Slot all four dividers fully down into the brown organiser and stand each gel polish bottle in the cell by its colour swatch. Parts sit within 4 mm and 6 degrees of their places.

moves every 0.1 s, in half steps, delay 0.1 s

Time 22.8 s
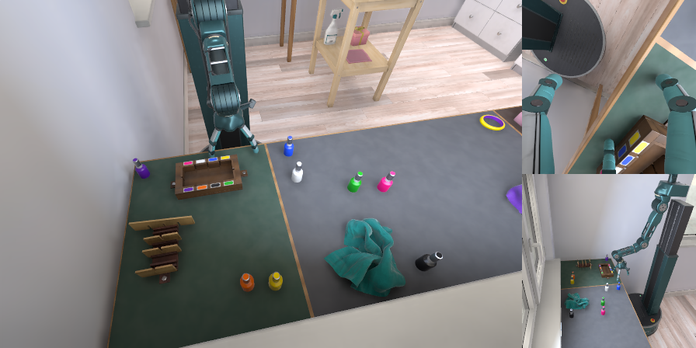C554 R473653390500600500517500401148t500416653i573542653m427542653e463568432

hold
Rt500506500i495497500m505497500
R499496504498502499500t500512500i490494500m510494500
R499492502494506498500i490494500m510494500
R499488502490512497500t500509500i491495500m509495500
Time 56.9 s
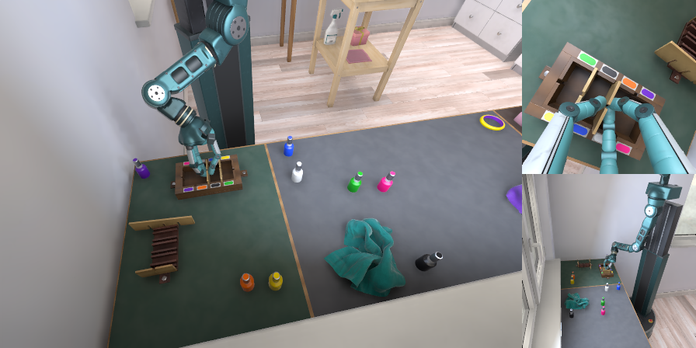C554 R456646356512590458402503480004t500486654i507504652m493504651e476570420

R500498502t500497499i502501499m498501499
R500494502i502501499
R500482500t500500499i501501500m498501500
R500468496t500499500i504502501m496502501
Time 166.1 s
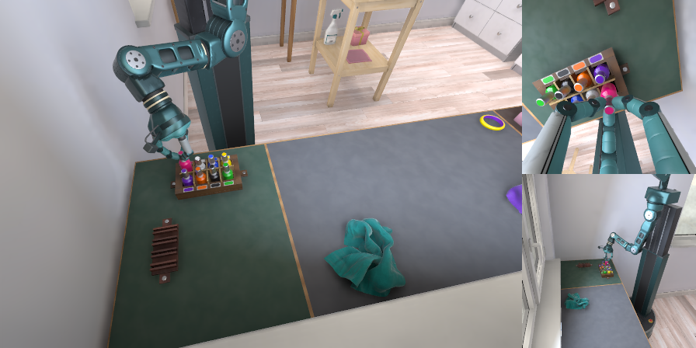C554 R442630358500600500425500566010t500486651i512507652m490506652e475577417

R500530500m532483474
R500526500t500519489i475486482m525487482
R500518500t500507497i491495495m509495495
R500508500t500499500i501500500m499500500
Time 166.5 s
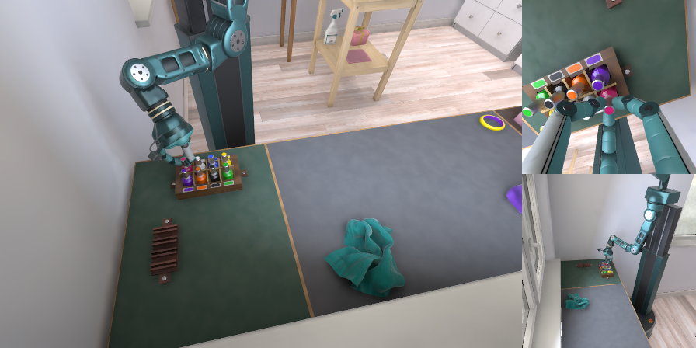C554 R442637358500600500425500566010t500486652i512507652m490506652e475578417

Rt500499500
Rt500498500i501501500m499501500
R500502500502500500500t500498500i501501500m499501500
Rt500496499i503502499m497502499
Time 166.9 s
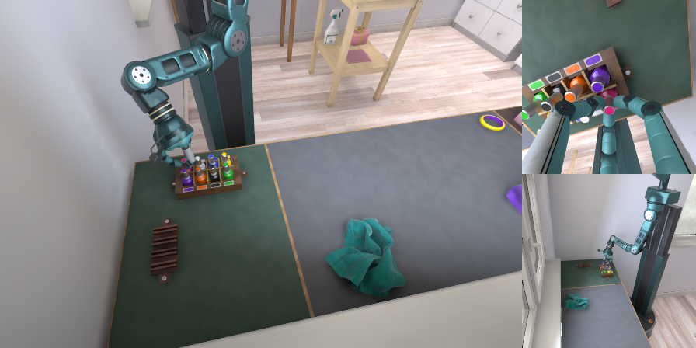C554 R442638358499600500425500566015t500484652i515508652m488507652e475578417

R500500500
Rt500498500i502501500m496502500
Rm496502501
R500492500
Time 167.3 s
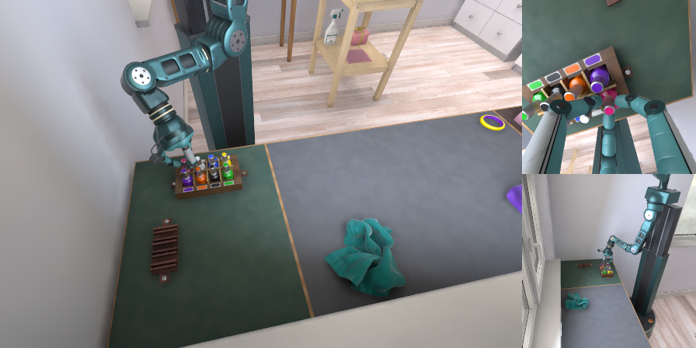C554 R442638358499600501425499566022t500480651i517510652m485509652e475577417

R500482500t500499501i501500501
R500464500
R500450502500502500500t500496500i503502500m497502500
R500452510500506500500t500491500i507504500m492505500
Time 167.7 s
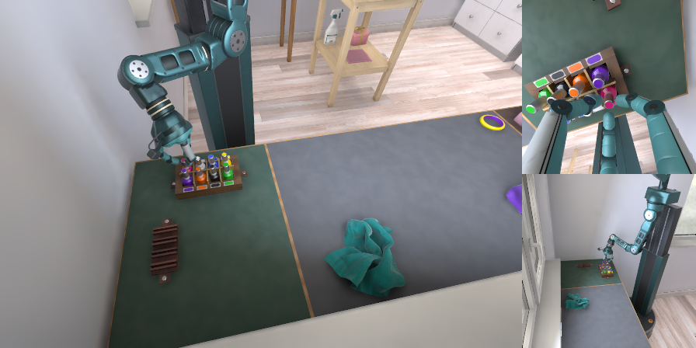C554 R442633358499600500425499566025t500479653i518510653m483510652e475578417

R497466520500510500500t500486500i512507500m488507500
R495478534500518500500t500484500i515509500m485509500
R490482548500526500500t500485500i514508500m486508500
R488482562500532500500
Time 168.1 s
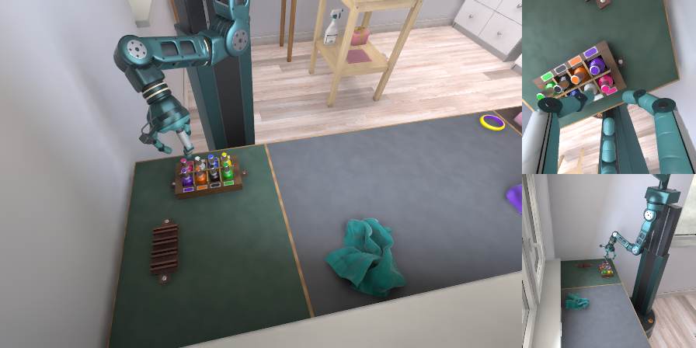C554 R441626363499600500431499573054t500464652i530518653m470517653e476578420

R487478570500536500500
R487476574500540500500
R487478574500540500500
R485478574502540500500
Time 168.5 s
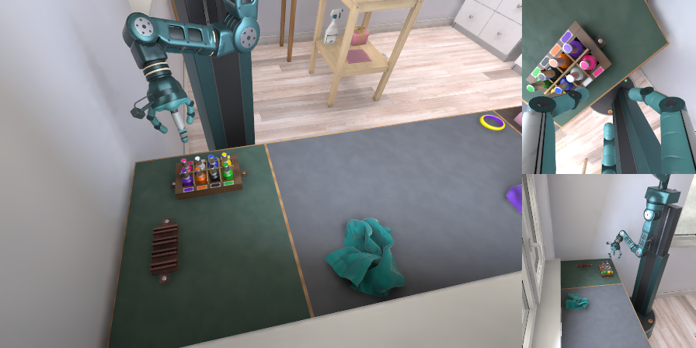C554 R438621378499600500453500588070t500457652i537521653m463522653e483579428

R485478574502540500500
R485478572502540500500
R487478570502538500500
R490480562502534500500
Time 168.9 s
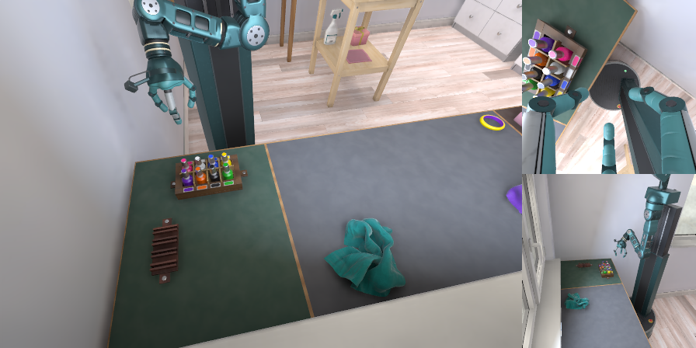C554 R435617392500600500479500598070t500457652i537521653m463522652e490580432

R492484550502528500500
R495490534502518500500
R495494522500510500500
R496498510500506500500
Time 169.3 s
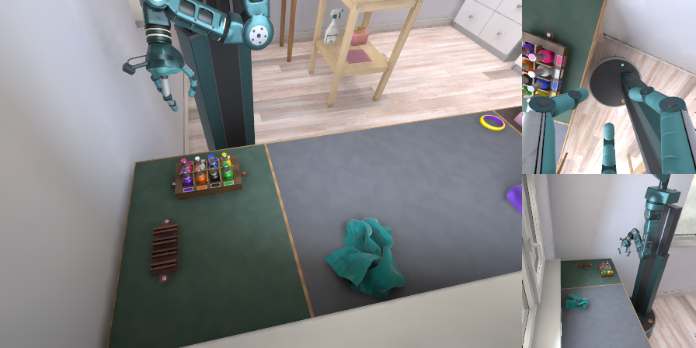C554 R434614402500600500497500600070t500457652i537521653m463522652e494579432

R498500504
R500500500
hold
hold
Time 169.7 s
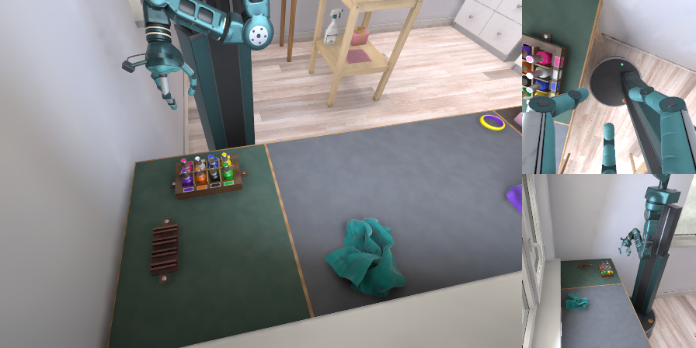C554 R434614403500600500499500600070t500457652i537521653m463522652e494579432

hold
hold
hold
hold
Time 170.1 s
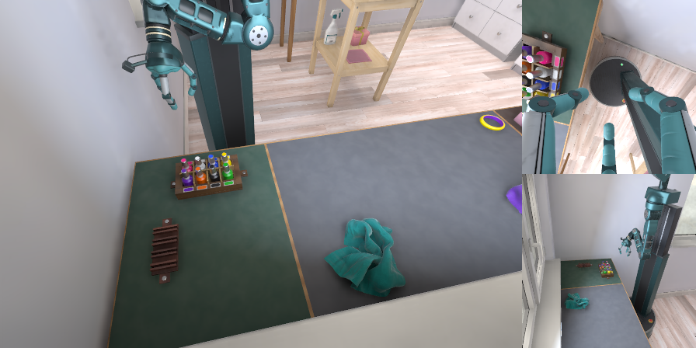C554 R434614403500600500499500600070t500457652i537521653m463522652e494579432

hold
hold
hold
hold
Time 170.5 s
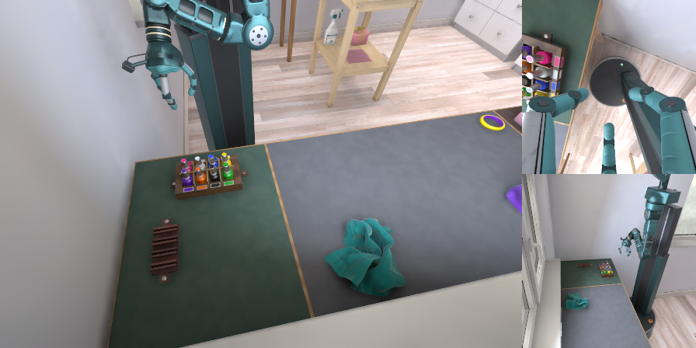C554 R434614403500600500499500600070t500457652i537521653m463522652e494579432

done
